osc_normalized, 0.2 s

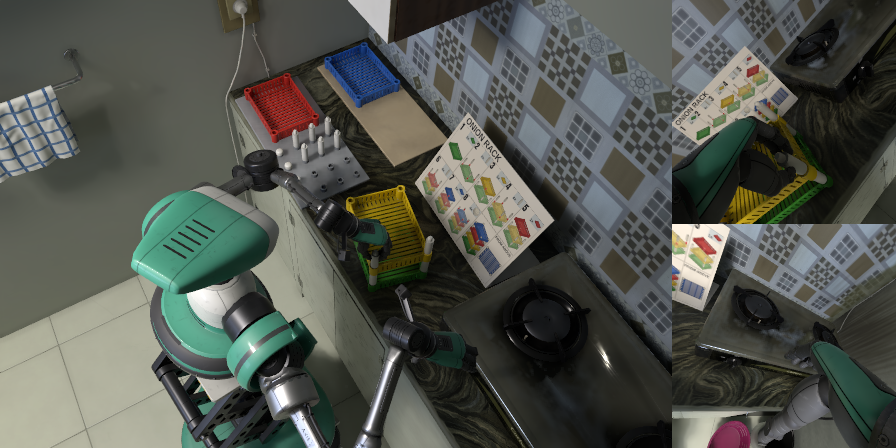R 340 -428 1143, 1 1 -100, 86 -51 0, 96, tips 15 -12 123, 21 106 124, 4 106 125, -13 107 122, -28 104 102. L 423 -92 1040, 3 -4 -100, -88 47 -5, 13, tips 15 -34 124, 24 -62 125, 6 -60 125, -10 -43 56, -22 -41 51. Base. Camera -124 -688 2438, 32 44 -84, 80 -60 -1

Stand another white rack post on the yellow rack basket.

[0.000, 0.000, 0.000, 0.000, 0.000, 0.000, -1.00, 0.000, 0.000, 0.000, 0.000, 0.000, 0.000, 0.000, 0.000, 0.000, 0.000, 0.000, 0.000, 0.000, 0.000, 0.000, 0.000, 0.000, 0.000, 0.000, 0.000, 0.000, 0.71, -0.006, 0.094, 0.026, 0.008, -0.058, 0.014, 0.002, -0.049, 0.019, 0.000, 0.000, 0.000, 0.000, 0.000, 0.000, 0.000, 0.000, 0.000]
